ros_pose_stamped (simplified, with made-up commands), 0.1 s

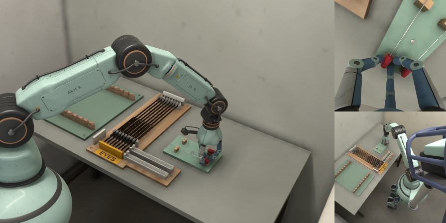R 360 -504 24, -1 0 -100, 96 -28 -1, 21, tips 0 -27 147, 13 8 146, -11 7 147. Base. Camera -728 -626 989, 79 20 -58, 28 -96 5
pose: {position: {x: 0.3595, y: -0.5043, z: 0.0242}, orientation: {x: -0.801, y: -0.598, z: 0.002, w: 0.002}}
gripper: {position: 0.0211}
thumb: {thumb_x: 0.0000, thumb_y: -0.0266, thumb_z: 0.1466}
index: {index_x: 0.0134, index_y: 0.0081, index_z: 0.1464}
middle: {middle_x: -0.0114, middle_y: 0.0068, middle_z: 0.1469}
base: {forward: 0.0000, left: 0.0000, turn_left: 0.000}

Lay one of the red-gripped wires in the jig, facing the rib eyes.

pose: {position: {x: 0.3596, y: -0.5043, z: 0.0241}, orientation: {x: -0.801, y: -0.598, z: 0.002, w: 0.002}}
gripper: {position: 0.0145}
thumb: {thumb_x: 0.0000, thumb_y: -0.0258, thumb_z: 0.1464}
index: {index_x: 0.0094, index_y: 0.0056, index_z: 0.1464}
middle: {middle_x: -0.0065, middle_y: 0.0039, middle_z: 0.1469}
